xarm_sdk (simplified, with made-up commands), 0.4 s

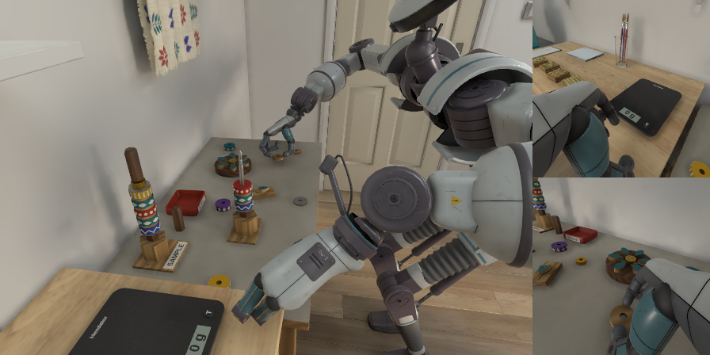R 539 -239 27, -4 45 -89, 100 9 0, 22, tips 25 28 134, 25 86 136, 9 55 87. L 544 556 184, 37 -33 -87, -66 -75 1, 36, tips 23 -19 141, 23 -97 143, 8 -54 93. Camera 516 908 605, 5 -86 -50, -100 -5 -2
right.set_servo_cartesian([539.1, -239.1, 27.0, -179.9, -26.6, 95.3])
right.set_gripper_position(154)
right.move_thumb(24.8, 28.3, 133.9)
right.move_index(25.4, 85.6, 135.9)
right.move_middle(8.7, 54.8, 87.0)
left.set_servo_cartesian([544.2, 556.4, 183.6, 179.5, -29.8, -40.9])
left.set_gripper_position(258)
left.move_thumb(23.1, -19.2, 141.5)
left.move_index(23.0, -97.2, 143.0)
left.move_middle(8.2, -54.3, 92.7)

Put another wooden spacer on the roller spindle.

right.set_servo_cartesian([552.9, -170.9, 77.0, -179.8, -26.4, 94.5])
right.set_gripper_position(50)
right.move_thumb(24.3, 32.2, 132.1)
right.move_index(26.1, 79.6, 133.9)
right.move_middle(8.7, 54.8, 81.5)
left.set_servo_cartesian([544.5, 556.4, 183.4, 179.5, -29.8, -41.0])
left.move_thumb(23.2, -19.1, 141.5)
left.move_index(23.0, -97.9, 143.8)
left.move_middle(8.3, -54.8, 92.9)
